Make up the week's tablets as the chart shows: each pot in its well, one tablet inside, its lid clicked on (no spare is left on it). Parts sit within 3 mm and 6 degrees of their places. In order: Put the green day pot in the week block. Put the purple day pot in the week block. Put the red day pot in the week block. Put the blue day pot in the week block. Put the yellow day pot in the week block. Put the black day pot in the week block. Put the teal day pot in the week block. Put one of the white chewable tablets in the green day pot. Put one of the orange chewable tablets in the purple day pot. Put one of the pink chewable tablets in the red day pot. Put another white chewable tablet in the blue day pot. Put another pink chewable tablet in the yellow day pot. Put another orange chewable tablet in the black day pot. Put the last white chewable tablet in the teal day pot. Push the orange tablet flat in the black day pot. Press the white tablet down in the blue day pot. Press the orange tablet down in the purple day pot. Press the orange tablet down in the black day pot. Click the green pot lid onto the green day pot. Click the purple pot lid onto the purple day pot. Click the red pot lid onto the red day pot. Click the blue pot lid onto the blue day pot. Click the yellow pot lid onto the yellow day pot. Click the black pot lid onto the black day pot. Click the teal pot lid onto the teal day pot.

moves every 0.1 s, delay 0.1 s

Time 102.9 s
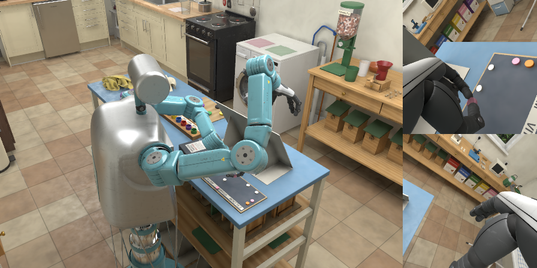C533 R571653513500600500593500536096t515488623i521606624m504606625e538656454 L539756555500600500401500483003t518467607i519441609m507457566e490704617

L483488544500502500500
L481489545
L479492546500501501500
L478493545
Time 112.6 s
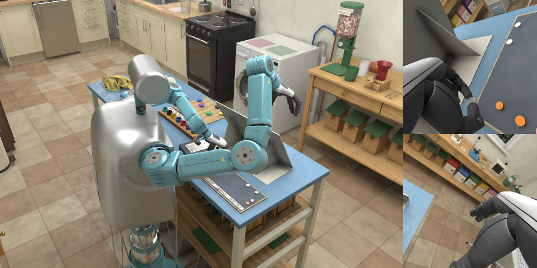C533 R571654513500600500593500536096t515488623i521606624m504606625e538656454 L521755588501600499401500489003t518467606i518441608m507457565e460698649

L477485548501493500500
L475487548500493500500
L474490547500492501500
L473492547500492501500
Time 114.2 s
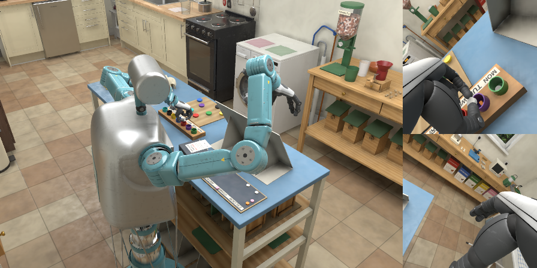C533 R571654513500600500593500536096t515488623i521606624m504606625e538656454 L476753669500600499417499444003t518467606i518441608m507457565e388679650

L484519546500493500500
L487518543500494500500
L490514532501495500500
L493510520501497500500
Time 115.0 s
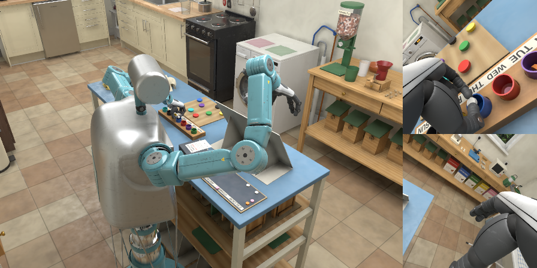C533 R571654513500600500593500536096t515488623i521606624m504606625e538656454 L467764694500600500425500434003t518467606i518441609m507456564e392679652

L500501500
L500503501t500498499i501503498
Lt500499499i500501499
L501501500t500501500i500499500
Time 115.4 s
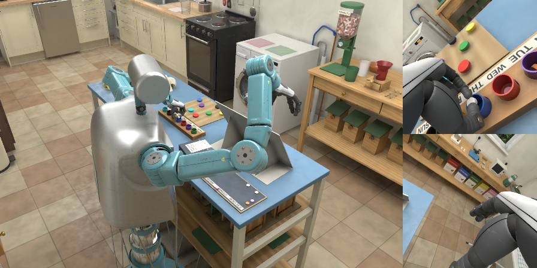C533 R571654513500600500593500536096t515488623i521606624m504606625e538656454 L467764695500600500425500434003t518467606i518441609m507456564e392679652

Lt500502500i500499500
Lt500503501i500498500
L500500500t500505501i499494500m500500502
Lt499504500i499494499m500501505
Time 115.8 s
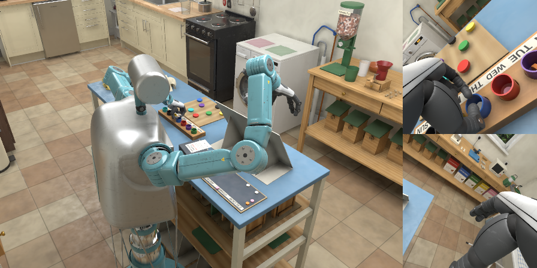C533 R571654513500600500593500536096t515488623i521606624m504606625e538656454 L467764695500600500425500434006t518469607i518440608m507456564e392680652

Lt499502499m500501507
Lm500500506
Lm500500505
hold
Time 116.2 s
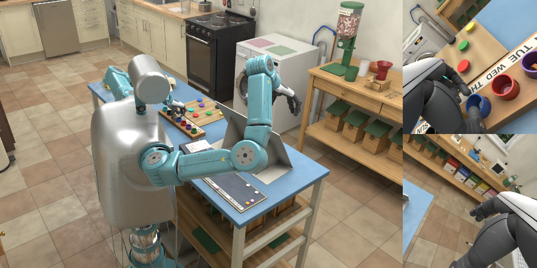C533 R571654513500600500593500536096t515488623i521606624m504606625e538656454 L467764695500600500425500434012t517472606i517434608m507457571e392680652

hold
L502495492500501500500
L504490483500503500500
L508486469500506500500
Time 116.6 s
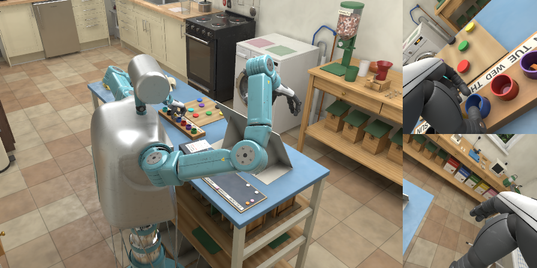C533 R571654513500600500593500536096t515488623i521606624m504606625e538656454 L467764693500600500424500435012t517472606i517434608m507457574e392679652

L511484457500509500500m500500501
L515482451500510500500
L516483449499511500500
L518485449499511500500e500503500
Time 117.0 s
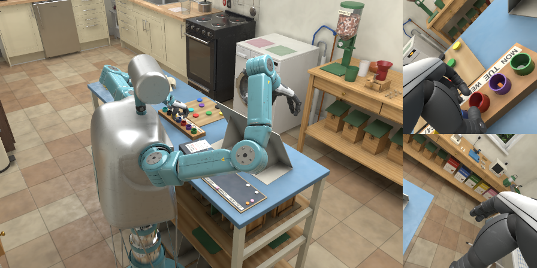C533 R571654513500600500593500536096t515488623i521606624m504606625e538656454 L472757677500600501417500444012t517472606i517434608m507457574e388677649

L519487449499511500500
L522487450500511500500
L523489450500511500500
L525491450499511500500
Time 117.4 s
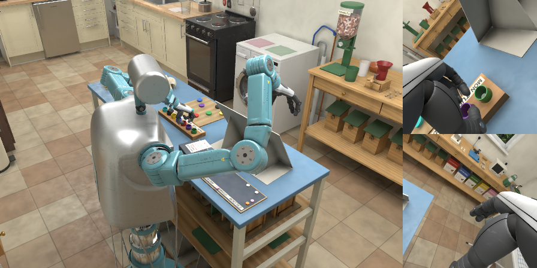C533 R570653513500600500593500536096t515488623i521606624m504606625e538656454 L481751655500600500409500458012t517472606i517434608m507457574e390678651

L526493451499511500500
L527494451500512500500
L528496451500512500500
L529498451499511500500
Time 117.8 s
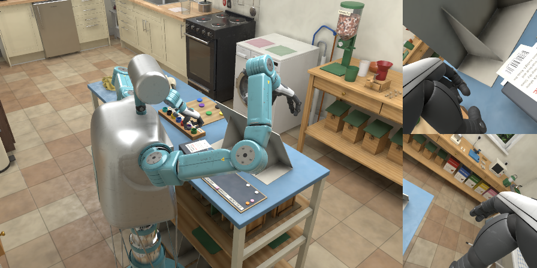C533 R571654513500600500593500536096t515488623i521606624m504606625e538656454 L492747634500600500404500474012t517472606i517434608m507457574e403682656

L528501452499511500500e554512506
L527503451500511500500e556511503
L525504450500511500500e557512498
L523506449500511500500e556514493
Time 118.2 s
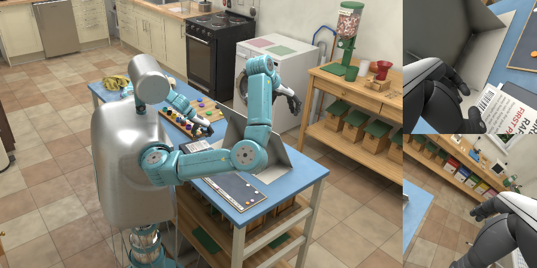C533 R571653513500600500593500536096t515488623i521606624m504606625e538656454 L504747613500600500401500490012t517472606i517434608m507457574e426688659

L522508449500511500500e555515488
L519510448500511499500e553516483
L515512447500511499500e549516480
L512514447499510500500e546517475
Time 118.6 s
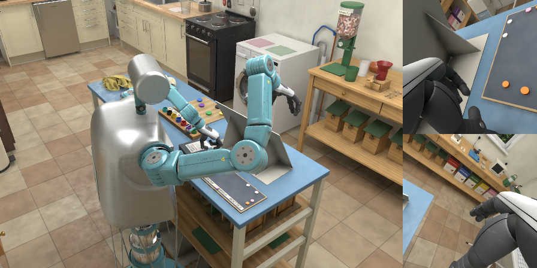C533 R571654513500600500593500536096t515488623i521606624m504606625e538656454 L514751591500600500400500506012t517472606i517434608m507457574e450694655

L511515447499510500500e543518471
L508517448500510500500e539519469
L506519448500509499500e534520467
L505523452500508499500e528521466
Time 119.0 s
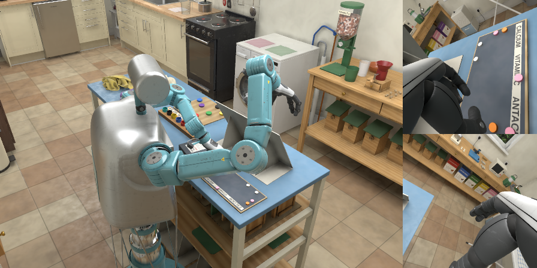C533 R571654513500600500593500536096t515488623i521606624m504606625e538656454 L519757569499600500402499521012t517472606i517434608m507457574e469702643

L503526459500507500500e520521469
L502525473499505500500e510518479
L501519486499503499500
L500511496
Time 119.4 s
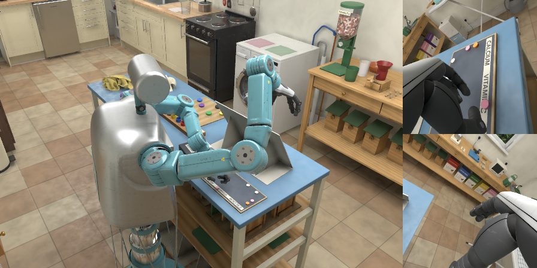C533 R571654513500600500593500536096t515488623i521606624m504606625e538656454 L521768552499600500405499531012t517472606i517434608m507457574e478710630

hold
L500500500
hold
L500500500
L500504500
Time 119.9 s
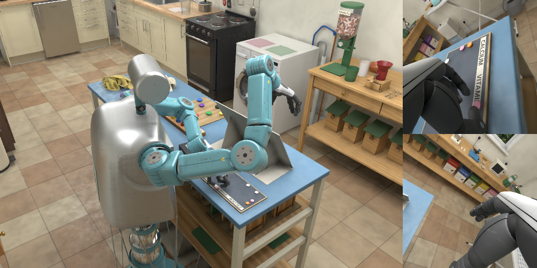C533 R571654513500600500593500536096t515488623i521606624m504606625e538656454 L521770550500600500405500532012t517472606i517434608m507457574e478712629

L500507500
L500508500
L500507500t500497500i500503500
L500505500t500495500i500505500
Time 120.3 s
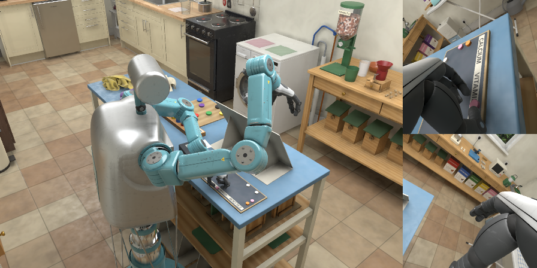C533 R571654513500600500593500536096t515488623i521606624m504606625e538656454 L521773550500600500405500532012t517472606i517434608m507457574e478713629

L500503500
Li500505500
Lt500498500i500505500
Li500505500
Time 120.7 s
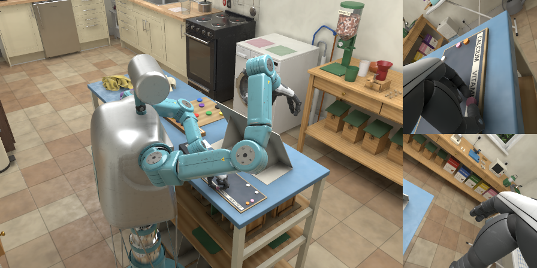C533 R571654513500600500593500536096t515488623i521606624m504606625e538656454 L521774550500600500405500532005t517468606i518439608m507457574e477714628

Lt500502500i500501500
Lt501499499i501502498m500500498
Lt501498498m500500497
L500499500t501496498i501503498m500500497
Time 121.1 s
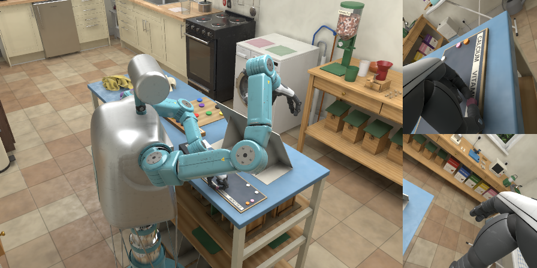C533 R571654513500600500593500536096t515488623i521606624m504606625e538656454 L521774550500600500405500532004t518468606i519441608m507457573e477714628

L500495501i500504499m500500497
L500490503m500500497
L498481509500499500500m500500497
L496474517500498501500m500500497
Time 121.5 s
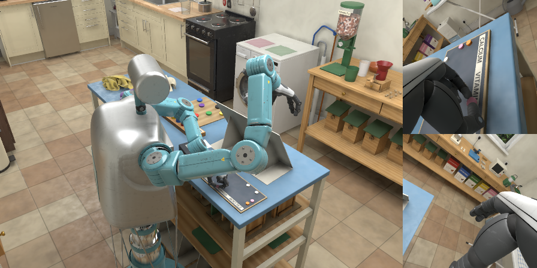C533 R571654513500600500593500536096t515488623i521606624m504606625e538656454 L521771551500600500405500532003t518467606i518441608m507457569e477713629

L495472527500497501500e490477524
L493475534500497500500t499498499m500500497e483476528
L493479537500496500500
L492483536500496500500
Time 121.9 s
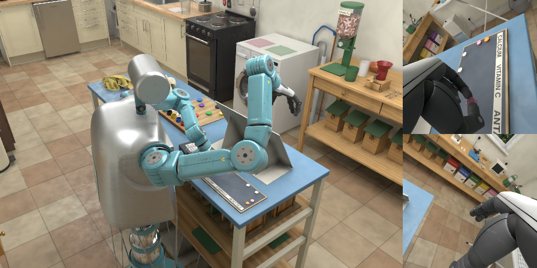C533 R571654513500600500593500536096t515488623i521606624m504606625e538656454 L518760563500600500404500528003t518467606i518441608m507457566e473705639

L492486535500497500500m500499499
L492488534501497501500
L492489534501496501500
L491491533500496500500
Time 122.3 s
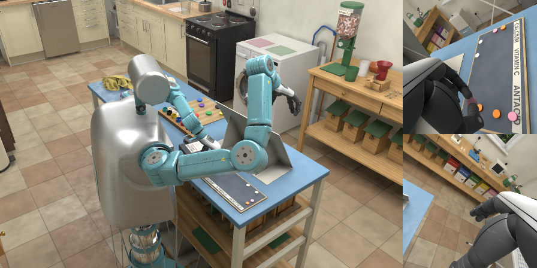C533 R571654513500600500593500536096t515488623i521606624m504606625e538656454 L514754578500600500403500523003t518467606i518441608m507456565e460698649

L490492533500496500500e468484516
L490493533500496500500e467485514
L490493532500497500500
L489493532500497501500
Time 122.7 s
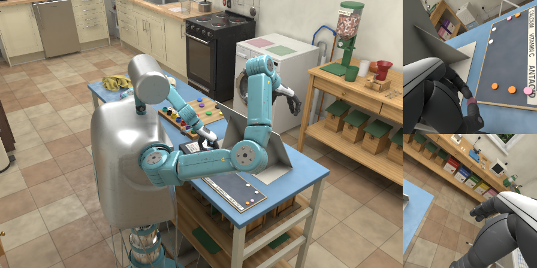C533 R571654513500600500593500536096t515488623i521606624m504606625e538656454 L510750592500600500401500517003t518467606i518441608m507456565e446692656

L488494532500496501500
L488495531500496500500
L488495531501496500500
L487496531501496500500
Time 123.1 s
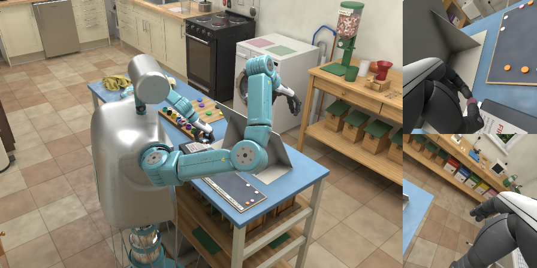C533 R571654513500600500593500536096t515488623i521606624m504606625e538656454 L505748606500600500401500512003t518467606i518441608m507456565e430688659

L487497530500496500500
L486497530500496500500
L486498530500496501500
L486499529500496501500
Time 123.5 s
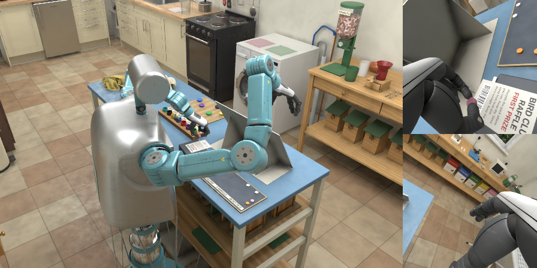C533 R571654513500600500593500536096t515488623i521606624m504606625e538656454 L499746619500600500400500506003t518467606i518441608m507456565e415685659

L486499529500496500500
L485499529500496500500
L485500529500496500500
L486501528500496500500
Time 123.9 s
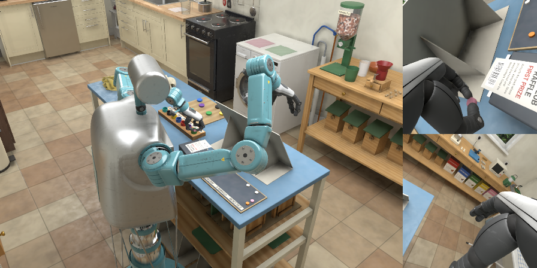C533 R571654513500600500593500536096t515488623i521606624m504606625e538656454 L492746631500600500400500500003t518467606i518441608m507456565e403682656

L486502529500496500500
L485503529500496500500
L485503529501496500500e482498492
L485503529501496500500e484499492
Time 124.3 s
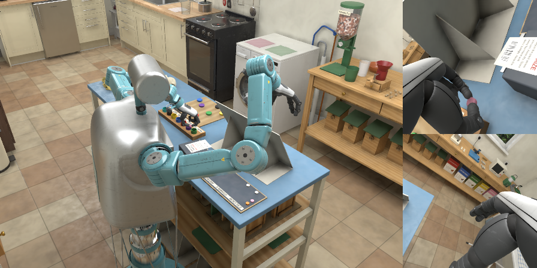C533 R571654513500600500593500536096t515488623i521606624m504606625e538656454 L486747644500600500400500494003t518467606i518441608m507456565e393680652

L486504529500495500500e487498493
L485505529500495501500e489497494
L485506530500496500500e490498494
L486506531500496500500i501505497
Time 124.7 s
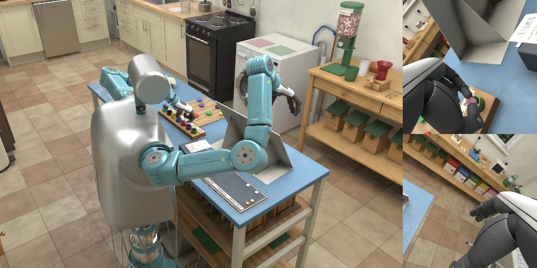C533 R571654513500600500593500536096t515488623i521606624m504606625e538656454 L479749656500600500401500487003t518467606i518441608m507456565e387679649

L486506531500495500500
L486507531500495500500
L486508531501495500500
L487508531501496500500
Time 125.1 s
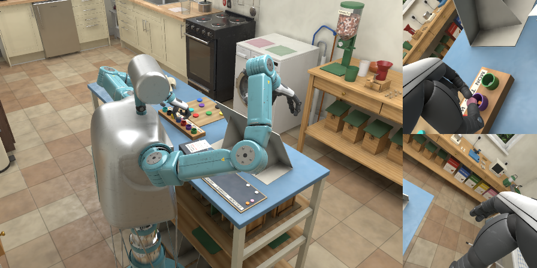C533 R571654513500600500593500536096t515488623i521606624m504606625e538656454 L473752669500600500402500481003t518467606i518441608m507456565e385678648

L488508531500496500500
L488509530500496500500
L489508529500496500500
L490508528501496500500
